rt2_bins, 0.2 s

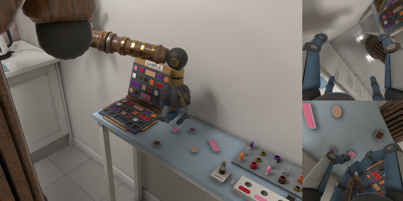R 507 -358 60, 1 0 -100, 13 99 0, 25, tips 0 -22 178, 34 0 132, 0 22 179, 17 0 149. L 643 257 329, 0 0 -100, 0 -100 0, 195, tips 0 110 179, 110 0 179, 0 -110 179, -110 0 179. Base. Camera -353 -693 709, 76 39 -52, 46 -89 0

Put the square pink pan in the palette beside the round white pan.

0 129 123 125 129 130 125 223 128 128 128 128 128 128 128 128 128 128 128 128 128 128 128 128 128 128 0 128 128 128 128 128 128 128 128 128 128 128 128 128 128 128
